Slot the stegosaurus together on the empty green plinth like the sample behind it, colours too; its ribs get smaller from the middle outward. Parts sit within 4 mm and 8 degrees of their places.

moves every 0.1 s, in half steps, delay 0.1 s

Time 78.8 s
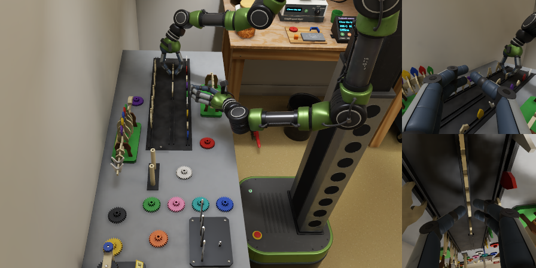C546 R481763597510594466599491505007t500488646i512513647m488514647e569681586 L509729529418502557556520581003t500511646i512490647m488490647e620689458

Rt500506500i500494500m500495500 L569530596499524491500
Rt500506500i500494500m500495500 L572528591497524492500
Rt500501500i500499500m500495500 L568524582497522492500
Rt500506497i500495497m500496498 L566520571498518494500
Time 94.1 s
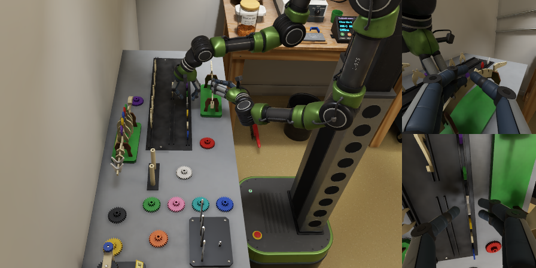C546 R498757547509600501600491502030t500476645i512523647m488523647e594689569 L527742552431508572572517567003t500511646i512490647m488490647e614689458

R503540500i500495500m500494500
R501544502t500505500i500494500m500494500 Lm500500499
R501542502t500505500i500495500m500494500
R500532500i500494500m500494500
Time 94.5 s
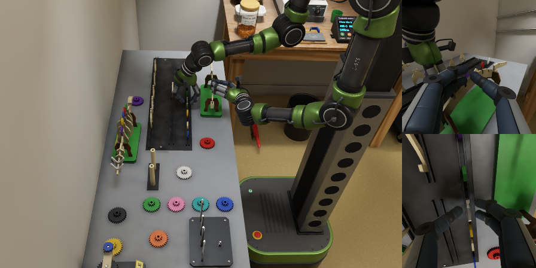C546 R499763547509600501600491502016t500482645i512517647m488516647e593689569 L527742552431508572572517567003t500511646i512490647m488490647e614690458

R502520499t500505500i500494500m500494499
Rt500505500i500494499m500494499
Rt500505500i500494500m500494500
Rt500505500i500495500m500495500
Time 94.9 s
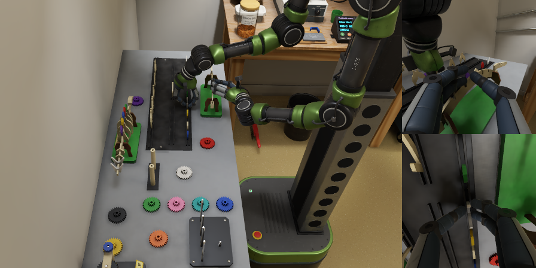C546 R499766547509600501600491502004t500488645i512510646m488509647e592689569 L527742552431508572572517567003t500511646i512490647m488490646e614690458

Rt500505500i500495500m500495500
Rt500501499i500499499m500498499
R500496500t500507497i500494497m500494497
R500492500t500513493i500490495m500489494 Lm500501500
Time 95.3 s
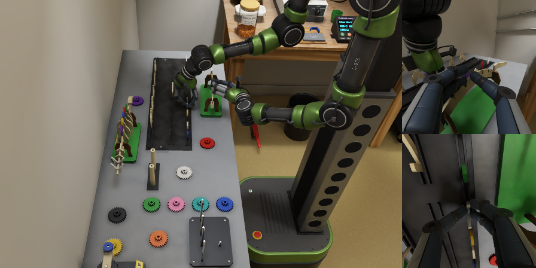C546 R499766547509600501600491502001t500489646i512508647m488507647e592689569 L527742552431508572572517567003t500511646i512490647m488490646e614690458

R500482500t500517491i500487494m500487493
R500478500t500516492m500487494
R500480500
hold
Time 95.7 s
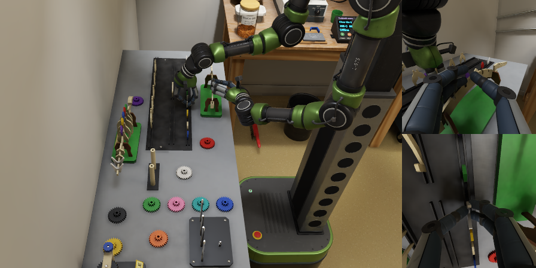C546 R498763547509600501600491502000t500491644i512508646m488507646e593689569 L527742552431508572572517567003t500511646i512490647m488490646e614690458

R503496500499500498500
Lm500500501
hold
hold
